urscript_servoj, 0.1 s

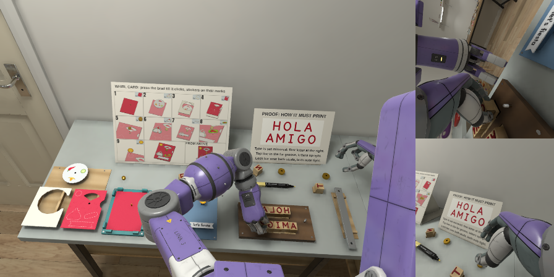R joints 114 57 -114 88 111 -15 14, 603 -210 132, 6 49 -87, 98 14 14, 36, tips 15 21 125, 24 72 125, 6 72 125, -10 41 66. L joints 84 36 -78 83 115 -91 -149, 406 72 52, 0 -54 -84, 100 -1 0, 21, tips 16 -28 124, 23 -65 125, 6 -64 125, -10 -43 56. Torso joints 457. Base. Camera -17 260 894, 67 -1 -74, 4 -100 5
servoj([1.9896, 0.9927, -1.9978, 1.5283, 1.9367, -0.2650, 0.2411]) # right
rq_move(159) # right
set_thumb([0.015, 0.021, 0.125]) # right
set_index([0.024, 0.072, 0.125]) # right
set_middle([0.006, 0.072, 0.125]) # right
set_ring([-0.010, 0.041, 0.066]) # right
servoj([1.4586, 0.6213, -1.3558, 1.4427, 1.9992, -1.5820, -2.5975]) # left
rq_move(199) # left
set_thumb([0.016, -0.028, 0.124]) # left
set_index([0.023, -0.065, 0.125]) # left
set_middle([0.006, -0.064, 0.125]) # left
set_ring([-0.010, -0.043, 0.056]) # left
set_torso([0.457])
set_base([0.000, 0.000, 0.0000])

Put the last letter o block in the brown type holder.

rq_move(158) # right
set_thumb([0.015, 0.020, 0.125]) # right
rq_move(238) # left
set_thumb([0.016, -0.041, 0.121]) # left
set_index([0.022, -0.060, 0.123]) # left
set_middle([0.006, -0.057, 0.122]) # left
set_ring([-0.010, -0.042, 0.056]) # left
